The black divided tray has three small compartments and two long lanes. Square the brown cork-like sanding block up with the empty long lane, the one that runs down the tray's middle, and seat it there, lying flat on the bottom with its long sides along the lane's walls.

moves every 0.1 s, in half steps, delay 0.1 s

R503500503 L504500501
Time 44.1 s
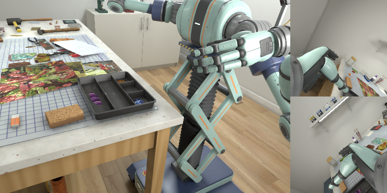C530 R461506463486534407402509517096t515488623i521606624m504606625r487607622e469535564 L537538364418534546549502587096t515512623i521394624m504394625r487393622e628595378

R504498501 Lt500501499i500498499
Lt500508497i500491496m500495498r500498499
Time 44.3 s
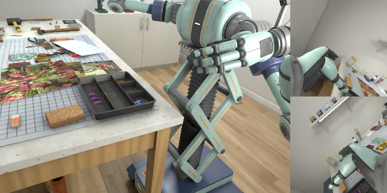C530 R461506463487534407402509517096t515488623i521606624m504606625r487607622e469535565 L537538364418534546549502587096t515512623i521394624m504394625r487393622e628595378

Lt499515492i500485492m500486492r500491495
Lt502520487i500479486m500484489r500485490
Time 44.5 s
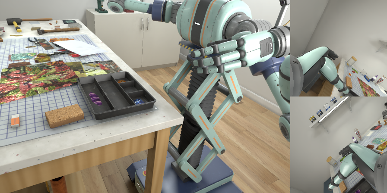C530 R461506463487534407402509517096t515488623i521606624m504606625r487607622e469535564 L537538364418534546549502587096t515516621i521391623m504391624r487392621e628595378

Lt500516487i500482485m500485488r500483488
Lt499510490i500489489
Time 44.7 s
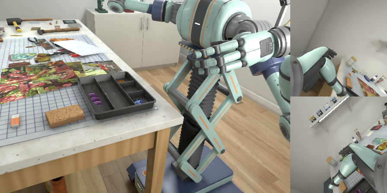C530 R461506463487534407402509517096t515488623i521606624m504606625r487607622e469535564 L537538364418534546549502587096t516528614i521378616m504380616r487382614e628595378

L503498503t499506494m500492494r500492494
Lr500494495
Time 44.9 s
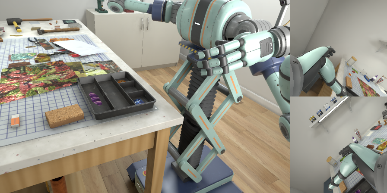C530 R461506463487534407402509517096t515488623i521606624m504606625r487607622e469535564 L537538364418534546549502587096t515536607i521371608m504374611r487374609e628595378

Lt500500501i500501501m500499500r500498499
L489500506497502497500t500496504i500505504m500505504r500506505
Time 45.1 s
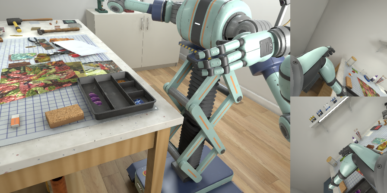C530 R461506463487534407402509517096t515488623i521606624m504606625r487607622e469535564 L537538364418534546549502587096t515537606i521370607m504370609r487370606e628595378

L466502513490502490500t500492506i500508506m500509507r500511508
L440504522483504482500t500489508i500510508m500511508r500507505
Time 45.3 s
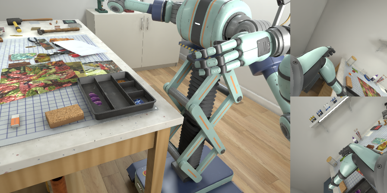C530 R461506463487534407402509517096t515488623i521606624m504606625r487607622e469535564 L535538365419536546550503586096t515534609i521374610m504373612r487374609e628594378

L418508529477506475500t500490507i500504504m500505504r500506504
L418512527477508475500i500504503m500504503
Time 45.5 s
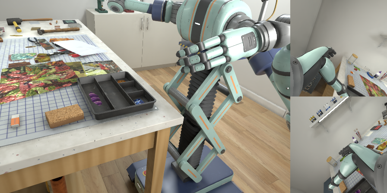C530 R461506463487534407402509517096t515488623i521606624m504606625r487607622e469535564 L527539367423545545552505585096t515527614i521379615m504380617r487379613e628588373

L436514521482506480500t500498502m500501500
L453514517487504485500t500492503i500511504m500507502r500501501e479420465
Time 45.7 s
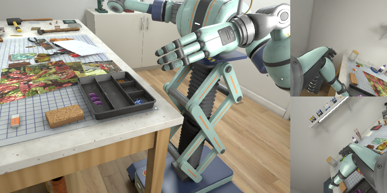C530 R461506463487534407402509517096t515488623i521606624m504606625r487607622e469535564 L518541370429556543556507583096t515523617i521381616m504382618r487382614e627577367

L460512514486502487500t500505497i500502502m500501501e461446471
L454512513485502484500t500502499e432468473
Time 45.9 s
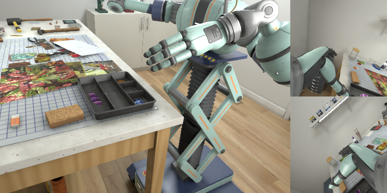C530 R461506463487534407402509517096t515488623i521606624m504606625r487607622e469535564 L513543372433562541557507582096t515520618i521387618m504385619r487382615e626569363

L448516515485504484500t500495502i500499500m500499500e406490480
L443516518483504484500t501477507i500511503m500506501
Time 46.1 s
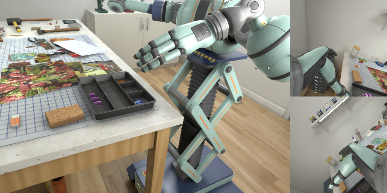C530 R462506463487534407402509517096t515488623i521606624m504606625r487607622e469535564 L508544373437568538558509581096t515524617i521384618m504383619r487382615e622564361

L436522523482506480500t500501500i500499500m500499500
L422528528479508475500t500508497
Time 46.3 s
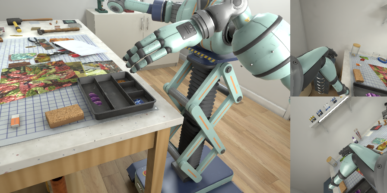C530 R461506463487534407402509517096t515488623i521606624m504606625r487607622e469535564 L501547375442574535561510579096t515510621i521390620m504387620r487382615e613564359

L409534534475508472500
L402538536473508472500
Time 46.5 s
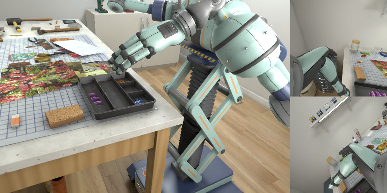C530 R462506463487534407402509517096t515488623i521606624m504606625r487607622e469535564 L493551378451582530564510576096t515520618i521384619m504383619r487382615e599564359

L402542536471510471500i500500499
L405546535472510469500
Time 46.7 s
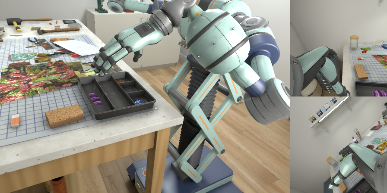C530 R461506463487534407402509517096t515488623i521606624m504606625r487607622e469535564 L482555381461589523568510573096t515522617i521383618m504383619r487382615e585564361

L407550533472508469500
L409554534473508472500
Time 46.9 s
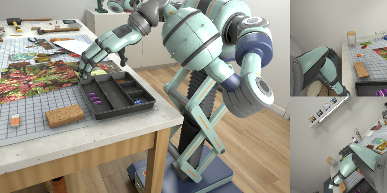C530 R461506463487534407402509517096t515488623i521606624m504606625r487607622e469535564 L473560385473595515571509569096t515523617i521384618m504383619r487382615e572563365

L411558532473508472500
L414564530473508472500
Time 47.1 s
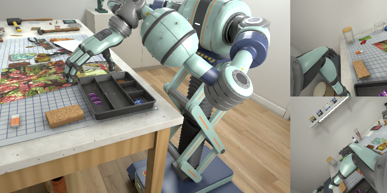C530 R461506463487534407402509517096t515488623i521606624m504606625r487607622e469535564 L463566388484598506574508566096t515523617i521384617m504383619r487382615e561561370

L418568529471508471500
L422574528472510469500
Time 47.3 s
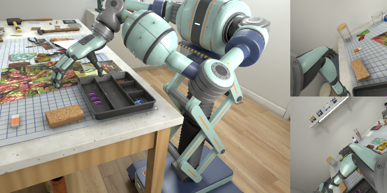C530 R461506463487534407402509517096t515488623i521606624m504606625r487607622e469535564 L454573391494600496577507563096t515523617i521384617m504383619r487382615e551559376

L429578526473510472500
L442578522477508475500e430492585
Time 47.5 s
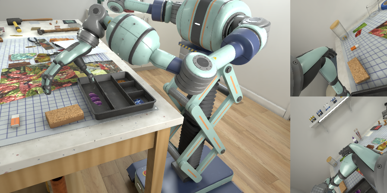C530 R461506463487534407402509517096t515488623i521606624m504606625r487607622e469535564 L447581393506599486580504560096t515523617i521384617m504383619r487382615e542558384

L460572516482506480500
L480556508488504487500
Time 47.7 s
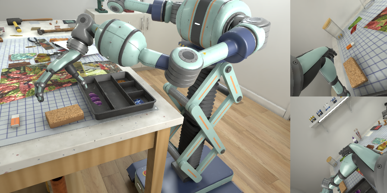C530 R461506463487534407402509517096t515488623i521606624m504606625r487607622e469535564 L441589395514596477582501557096t515523617i521384617m504383619r487382615e535557392

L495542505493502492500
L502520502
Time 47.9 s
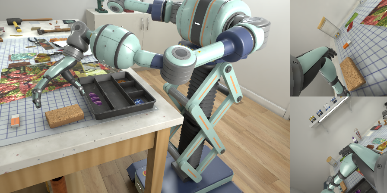C530 R461506463487534407402509517096t515488623i521606624m504606625r487607622e469535564 L439594396518595473583500556096t515523617i521384617m504383619r487382615e532557396

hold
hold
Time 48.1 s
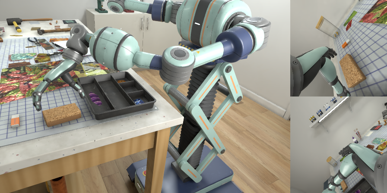C530 R461506463487534407402509517096t515488623i521606624m504606625r487607622e469535564 L439596396519594472583500556096t515523617i521384617m504383619r487382615e531558398

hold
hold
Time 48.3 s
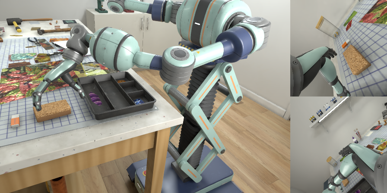C530 R461506463487534407402509517096t515488623i521606624m504606625r487607622e469535564 L439596396519594472583500556096t515523617i521384617m504383619r487382615e531558398

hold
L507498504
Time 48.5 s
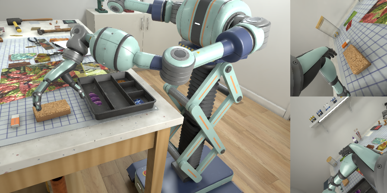C530 R461506463487534407402509517096t515488623i521606624m504606625r487607622e469535564 L439596396519594472583500556096t515523617i521384617m504383619r487382615e531558398

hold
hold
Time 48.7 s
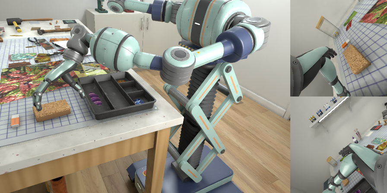C530 R461506463487534407402509517096t515488623i521606624m504606625r487607622e469535564 L439596396519594473583500556096t515523617i521384617m504383619r487382615e532558397

hold
L487488514502502500500
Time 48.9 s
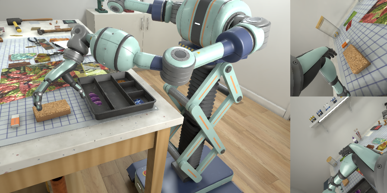C530 R461506463487534407402509517096t515488623i521606624m504606625r487607622e469535564 L439596396519594473583500556096t515523617i521384617m504383619r487382615e532558397

L465480527503502503500
L450486540505502505500
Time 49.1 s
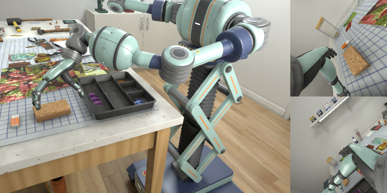C530 R461506463487534407402509517096t515488623i521606624m504606625r487607622e469535564 L437595397518595473583499556096t515523617i521384617m504383619r487382615e531558399

L448500544505502505500e449466595
L464516533e462472582
